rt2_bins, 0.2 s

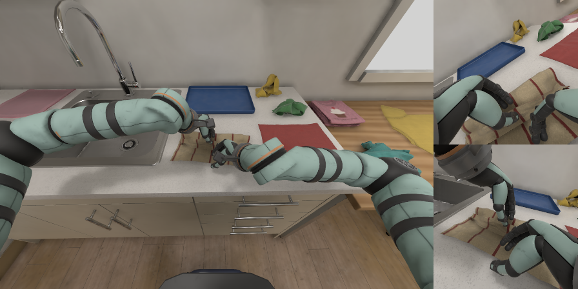R 457 7 940, 6 57 -82, 99 -10 0, 30, tips 13 18 105, 18 61 106, 3 61 106. L 526 19 962, -4 -34 -94, -99 11 0, 15, tips 13 -26 104, 18 -53 105, 4 -55 105. Base. Head 0 35. Camera 191 0 1293, 68 0 -73, 0 -100 0

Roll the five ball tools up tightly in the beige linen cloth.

0 127 128 126 128 128 128 161 128 128 128 128 128 128 128 128 128 128 128 124 128 128 128 222 128 127 128 128 129 128 128 129 128 128 128 128 128 128
